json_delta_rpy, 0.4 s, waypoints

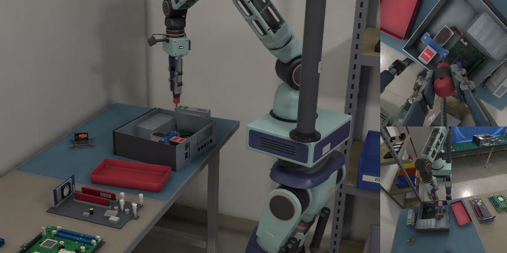R 482 29 272, 0 0 -100, 89 -46 0, 29. Base. Camera -775 1574 945, 56 -73 -38, -79 -61 0

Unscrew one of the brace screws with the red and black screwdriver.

{"arm": {"position": {"x": -5.5, "y": -2.1, "z": -4.6}, "rotation": {"roll": 0.2, "pitch": -0.1, "yaw": -45.4}, "grip": 0.14}, "base": {"forward": 0.3, "left": -0.1, "turn_left": 0.0}}
